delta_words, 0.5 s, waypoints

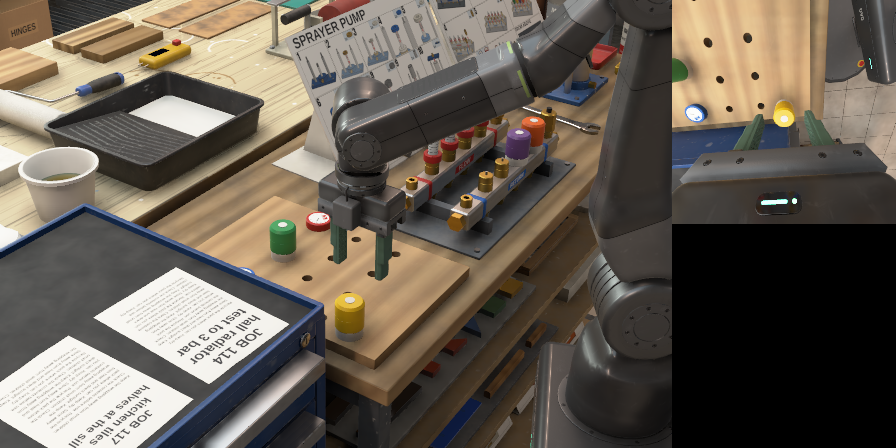R 37 716 1062, 1 100 1, 81 0 -58, 58. Base. Camera 846, 0 53 85, 100 0 0

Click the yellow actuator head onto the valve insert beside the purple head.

R left 15 down 29 near 19 tipaway 0
